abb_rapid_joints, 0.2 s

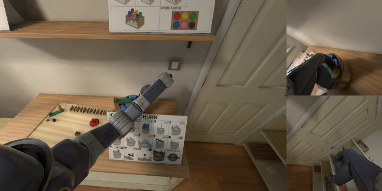R joints 100 75 -52 140 55 -94 36, 353 -401 1278, 26 -33 -91, 89 -29 36, 41, tips 15 19 125, 21 75 126, 4 74 125, -12 74 122, -27 77 110. L joints -8 60 -27 44 -14 -99 85, 651 139 1046, 0 -1 -100, -43 -90 1, 26, tips 14 -25 124, 23 -66 125, 6 -66 125, -9 -41 66, -21 -39 60. Torso joints 731. Base. Camera 113 21 1596, 69 20 -69, 28 -96 0
T_ROB_R: MoveAbsJ [100.2,74.9,-52.4,139.9,55.1,-94.0,36.5], vmax, fine, tool0;
T_ROB_R: g_MoveTo 40.6;
T_ROB_R: Set_thumb [15.0,18.9,124.7];
T_ROB_R: Set_index [20.6,74.6,125.8];
T_ROB_R: Set_middle [4.3,74.2,125.5];
T_ROB_R: Set_ring [-12.5,74.4,121.8];
T_ROB_R: Set_little [-27.4,76.5,109.6];
T_ROB_L: MoveAbsJ [-8.2,59.7,-26.5,44.0,-14.0,-98.6,85.0], vmax, fine, tool0;
T_ROB_L: g_MoveTo 25.7;
T_ROB_L: Set_thumb [14.4,-25.3,124.0];
T_ROB_L: Set_index [23.4,-66.0,125.3];
T_ROB_L: Set_middle [6.3,-66.1,125.1];
T_ROB_L: Set_ring [-9.5,-40.6,65.8];
T_ROB_L: Set_little [-21.0,-39.2,59.7];
Set_torso [730.9];
Set_base [0.0,0.0,0.0];

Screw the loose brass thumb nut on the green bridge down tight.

T_ROB_R: MoveAbsJ [100.2,74.9,-52.2,140.0,55.4,-94.2,36.6], vmax, fine, tool0;
T_ROB_R: g_MoveTo 40.9;
T_ROB_R: Set_thumb [15.1,18.2,124.5];
T_ROB_R: Set_index [20.2,74.4,125.8];
T_ROB_R: Set_middle [4.3,74.1,125.5];
T_ROB_R: Set_ring [-12.5,74.6,121.9];
T_ROB_R: Set_little [-27.5,76.7,109.6];
T_ROB_L: MoveAbsJ [-10.9,63.5,-24.9,36.3,-15.0,-100.9,92.5], vmax, fine, tool0;
T_ROB_L: g_MoveTo 21.9;
T_ROB_L: Set_thumb [15.4,-23.3,124.0];
T_ROB_L: Set_index [23.4,-61.0,125.3];
T_ROB_L: Set_middle [6.3,-61.1,125.1];
T_ROB_L: Set_ring [-9.5,-40.7,66.0];
T_ROB_L: Set_little [-20.8,-39.2,59.9];
